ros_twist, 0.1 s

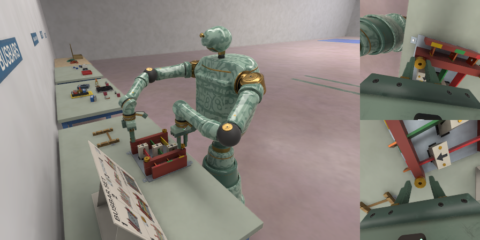R 563 -116 960, 0 0 -100, 15 99 0, 46. L 355 93 958, 0 0 -100, 100 6 0, 26. Base. Camera 785 874 1532, -43 -79 -43, -88 48 -2

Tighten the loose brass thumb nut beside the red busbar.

right_twist: {linear: {x: 0.000, y: 0.009, z: -0.014}, angular: {x: 0.00, y: 0.00, z: 0.00}}
right_gripper: {position: 0.046}
left_twist: {linear: {x: -0.006, y: 0.006, z: -0.007}, angular: {x: 0.00, y: 0.00, z: 0.00}}
left_gripper: {position: 0.016}
cmd_vel: {linear: {x: 0.000, y: 0.000}, angular: {z: 0.00}}
